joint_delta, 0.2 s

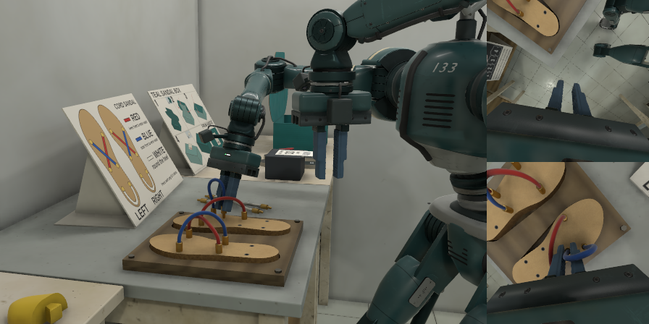R joints 95 40 -106 105 -101 60 -144, 507 -125 60, 29 18 -94, 52 -85 0, 11. L joints -40 145 47 109 -55 72 137, 416 181 200, -1 1 -100, -99 11 1, 18. Torso joints 348. Base. Camera 757 845 375, -28 -93 -21, -96 29 0

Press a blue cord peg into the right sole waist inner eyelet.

R504506505503512503493489 B500500500
